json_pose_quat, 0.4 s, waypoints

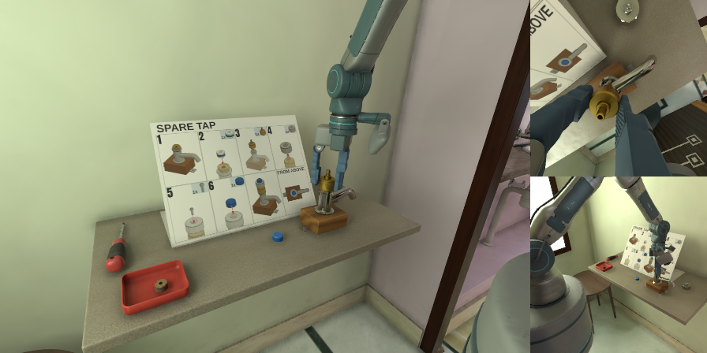R 566 -145 121, 0 1 -100, -80 -60 0, 41. Base. Camera 98 324 381, 82 -46 -36, -48 -88 2
{"arm": {"position": [0.566, -0.145, 0.121], "rotation": [0.004, -0.893, 0.449, 0.003], "gripper": 0.041}, "base": [0.000, 0.000, 0.000]}

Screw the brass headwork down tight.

{"arm": {"position": [0.563, -0.135, 0.121], "rotation": [0.004, -0.743, 0.669, 0.002], "gripper": 0.031}}
